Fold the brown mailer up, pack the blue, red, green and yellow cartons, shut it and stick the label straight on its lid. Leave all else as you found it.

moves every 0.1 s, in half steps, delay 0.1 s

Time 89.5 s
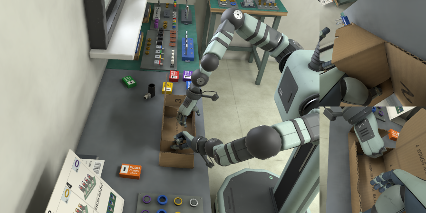C541 R539713480528594518424533445065t513498605i517577606m504575605r490577602e578624533 L518725447414551499500498400000t514463603i514454604m506462553r492464547e573643381

R483490577476456513500i500490500m500489500r500489500
R483494577476456513500t500499500i500489500m500490500r500489500e531530598
R485494577476458515500t500499500i500489500m500495500r500495500e532536588
R485496577476458515500i500495500m500496500r500495500e532534574
R483496575478456516500i500498500m499500500e526534557
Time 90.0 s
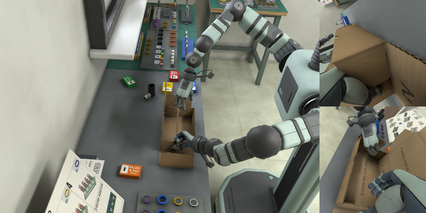C541 R535710499511599505448510415053t512496605i517563606m504560605r490561602e587628560 L518725447414551499500498400000t514463603i514454604m506462553r492464547e573643381

R483498575478456514500t500514501i500494498m500496499e519534542
R483500575478456514500t500499500i500498500m500499500
R484508567479462512500t500501499
R491526543485474508500t500499499
R497542522493486505500t500506499
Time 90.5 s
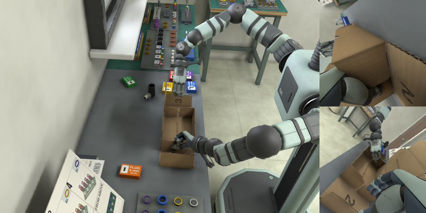C541 R530710518500599486485486402047t512498605i517558605m503558605r490559602e592636571 L518725447414551499500498400000t514463603i514454604m506462553r492464547e573643381

R499548506t500509500
R500548500t500510500
R500548496t500510500
R502540496t500511500
R502522498t500506500i500499500
